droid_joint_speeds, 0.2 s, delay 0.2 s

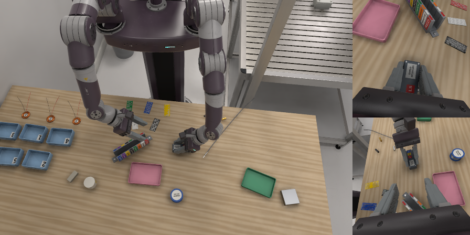R joints -1 47 31 82 -109 -45 -151, 471 -31 170, 1 66 -75, 100 -1 1, 59. L joints 10 65 56 33 59 50 35, 479 112 33, 4 -66 -75, -100 -5 0, 36. Torso joints 899. Camera 928 154 1130, -48 -4 -88, -5 100 -2

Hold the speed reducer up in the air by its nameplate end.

[-0.02, 0.01, 0.00, -0.01, 0.00, 0.01, 0.01, 0.37, 0.00, 0.02, -0.01, -0.01, -0.01, 0.01, 0.00, 1.00, 0.000]
